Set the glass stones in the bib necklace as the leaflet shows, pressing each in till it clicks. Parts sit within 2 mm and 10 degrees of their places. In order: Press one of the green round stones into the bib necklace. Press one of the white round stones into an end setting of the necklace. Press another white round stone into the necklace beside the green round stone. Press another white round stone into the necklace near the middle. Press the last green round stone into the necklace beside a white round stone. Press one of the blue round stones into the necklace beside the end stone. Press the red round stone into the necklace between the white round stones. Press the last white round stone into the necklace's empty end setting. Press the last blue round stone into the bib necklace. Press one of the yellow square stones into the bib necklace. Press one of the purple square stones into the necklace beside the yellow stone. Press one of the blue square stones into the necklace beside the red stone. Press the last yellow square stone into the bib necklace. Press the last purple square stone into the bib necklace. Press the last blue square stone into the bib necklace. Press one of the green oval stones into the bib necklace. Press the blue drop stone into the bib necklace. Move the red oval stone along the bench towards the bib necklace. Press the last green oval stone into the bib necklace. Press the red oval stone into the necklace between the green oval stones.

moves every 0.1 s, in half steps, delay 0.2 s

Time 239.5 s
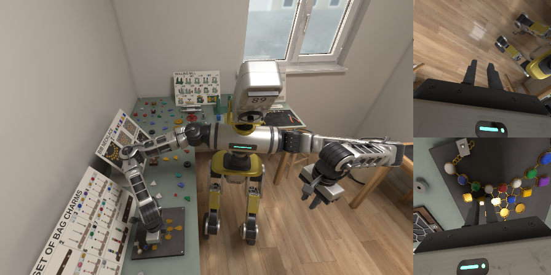C539 R446716341500600499492501600015e413650404 L582645340499600500462500593024e646612366

hold
hold
R501502502502500499510
hold
hold
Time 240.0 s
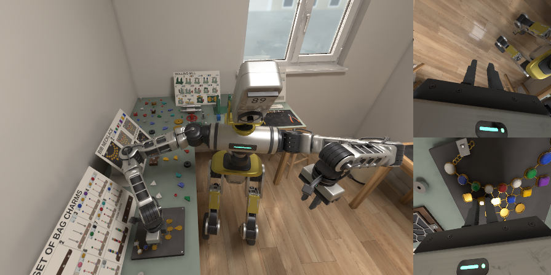C539 R446716341500600500492500600016e413650404 L582645340499600500462500593024e646612366

hold
R498498501500498500500
R498480501500496500500
R498456501500488500500
R501430512500466500500
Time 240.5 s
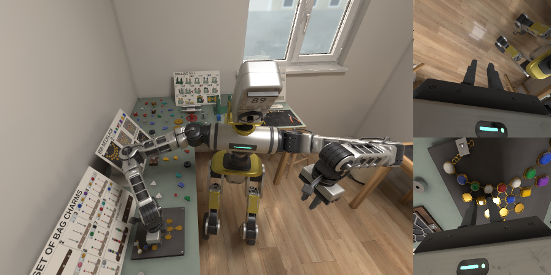C539 R446715341500600501491499600025e413650404 L582645340499600500462500593024e646612366

R504418529500444500500
R506436560500434500500
R508466583500436500500
R507488576502450499500
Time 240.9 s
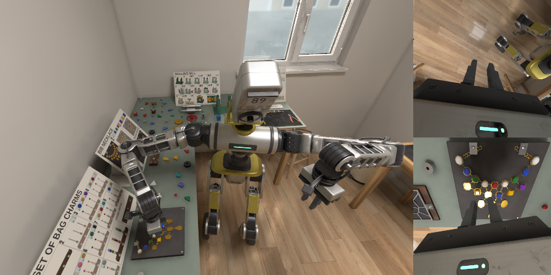C539 R447701345500600500463500593025e411646407 L582645340499600500462500593024e646612366

R506498553502466499500
R503502525502482499500
hold
hold
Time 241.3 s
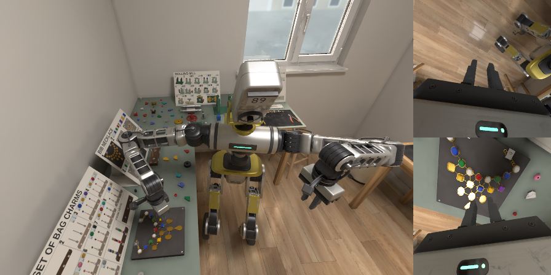C539 R448698359500600500435500576025e409642419 L582645340499600500462500593024e646612366

R500500500
B500500499
B500500491
B500500476
R498500501 B500500459
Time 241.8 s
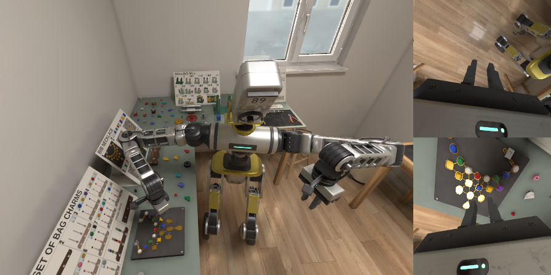C539 R448698360500600501434500575025e409642420 L582645340499600500462500593024e646612366

L497500500 B500500446
L497500500 B500500436
R498502501 B500500431
B500500431
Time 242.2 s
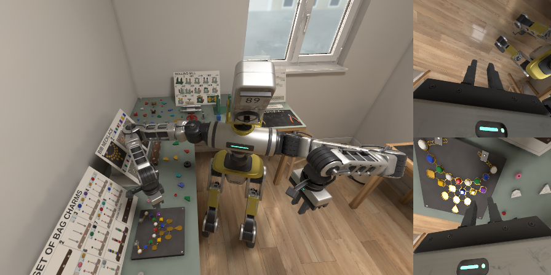C539 R440698372500600501445499583025e408642434 L570645335499600500475500597024e639612355

B500500437
B500500446
B500500459
R502500499 B500500476
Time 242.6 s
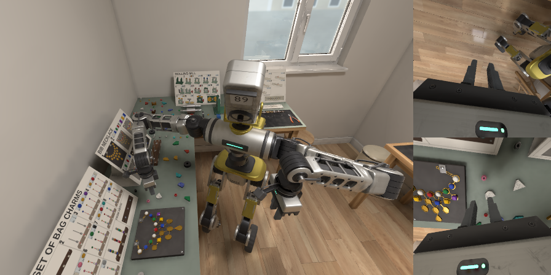C539 R430698393501600501462500592025e412642460 L550645331500600500494500600024e621612337

B499500490
R502498496 L503500500 B493500492
L503500500 B484500483
R500498503 B475501470
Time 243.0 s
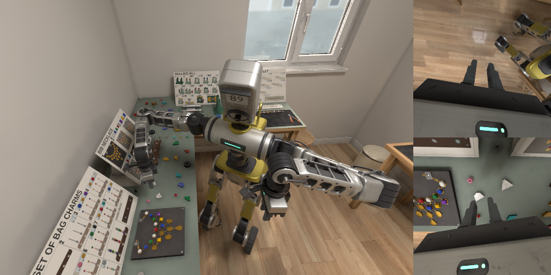C539 R428698400501600501468500595025e415642471 L544645331500600501500499600024e613612330

R499500506 L500498503 B466501458
B458502449
B452502440
R502498503 B446503433
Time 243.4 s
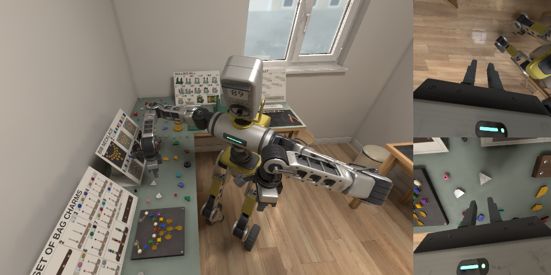C539 R431698421501600501477499597025e423642488 L541645340500600501510499599024e610612333

L500500500 B441504427
B437505423
L501500502 B436505420
R500500500 B435505419
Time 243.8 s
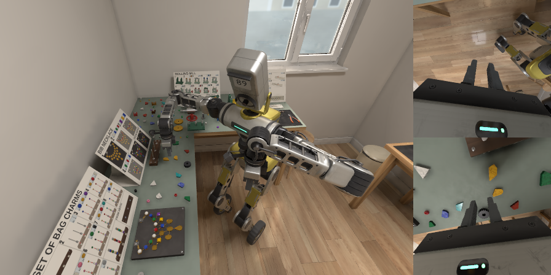C539 R445698463501600500497500600025e449642529 L536645362500600501530499595024e603612340

B436505420
B437505423
B441504427
B445503433
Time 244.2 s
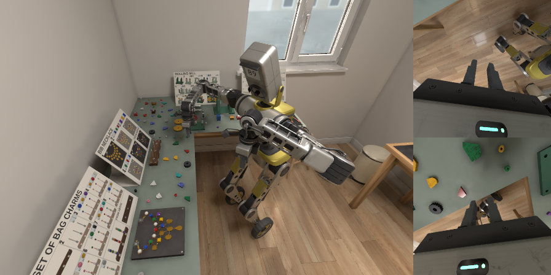C539 R472698507501600500521500598025e491642570 L536645387500600501552500586024e595612350

L499500498 B451503439
B458502448
B466502457
R498500497 B474501468
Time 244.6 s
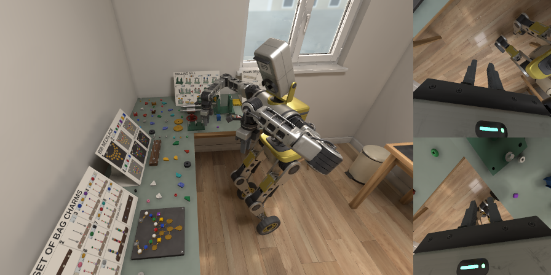C539 R501698537501600500540500592025e534642596 L541645407500600500567500574024e592612360

L499502498 B483500479
L500500497 B492500490
R496502498
hold
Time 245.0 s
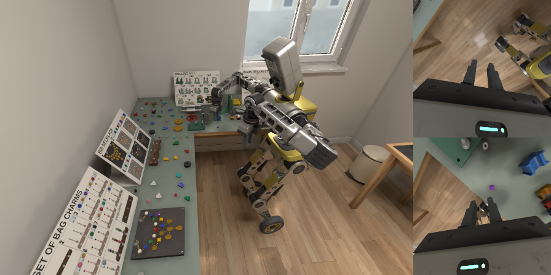C539 R515698548501600500547500588025e557642605 L544645416500600501573500568024e590612365

hold
R501500502
hold
hold
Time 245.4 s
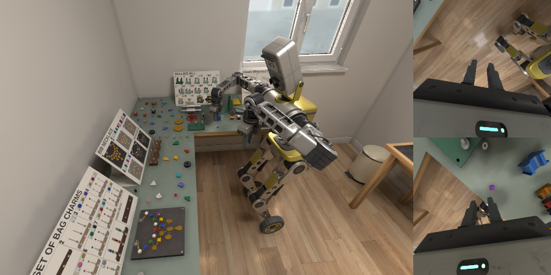C539 R515698548501600500547500588025e557642605 L544645415500600501573500568024e591612365

R502500503500486500500
R505500507500470500500
R505500511500454500500
R507500513500442500500
R508500514500434500500
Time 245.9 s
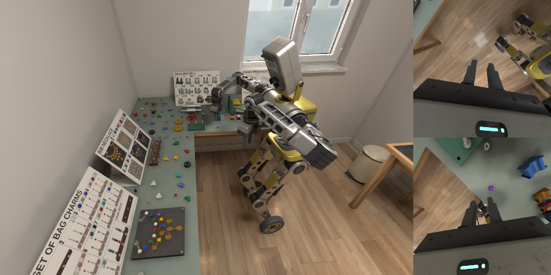C539 R515698548501600500538499592025e558642606 L544645415500600501573500568024e591612365

R509500516498432501500
R508502514498434501500
R508504514500434500500
R507508513500432500500
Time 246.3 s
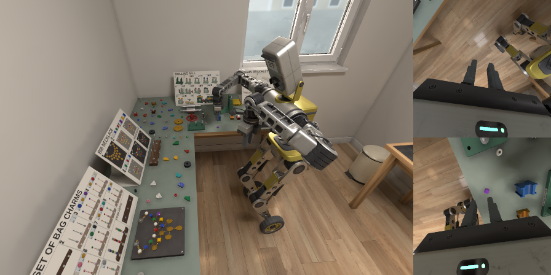C539 R517698551501600500493500600025e562640607 L544645415500600501573500568024e591612365

R507510513500432500500
R507512510500434500500
R505514507500436500500
R503522505498444501500
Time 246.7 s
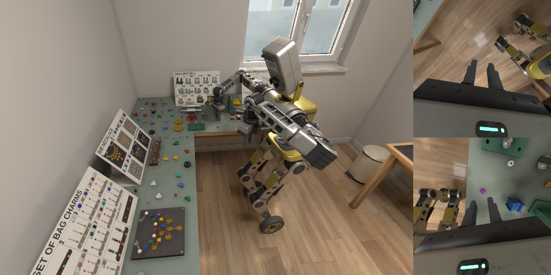C539 R518700554500600500447500585025e565639609 L544645415500600501573500568024e591612365

R502530506498454501500
R502536503500474500500
R501538502
R500524500500498500500
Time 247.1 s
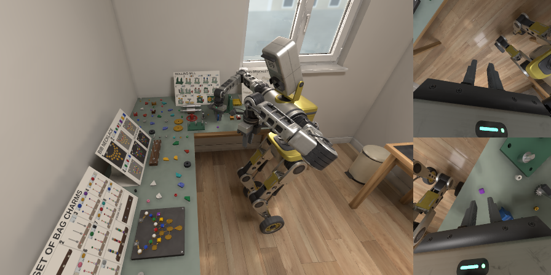C539 R519704555500600500418500557025e566639609 L544645415500600501573500568024e591612365

R500508500
hold
hold
hold
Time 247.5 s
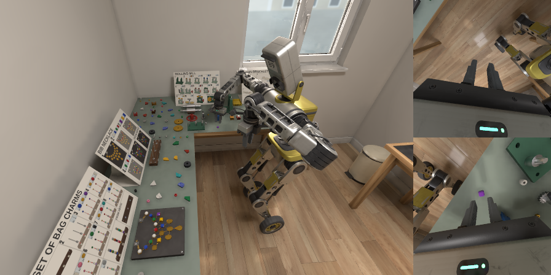C539 R519709556500600500415500553025e566640609 L544645415500600501573500568024e591612365

hold
R499500498
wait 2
R498500501
hold
R500502500
R500512500
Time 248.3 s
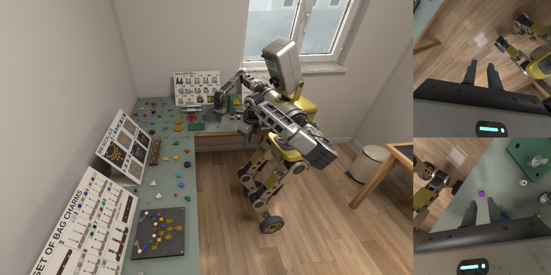C539 R519709555500600500415500553025e565640609 L544645415500600501573500568024e591612365

R500524500
R500538500
R500546497
R500540497
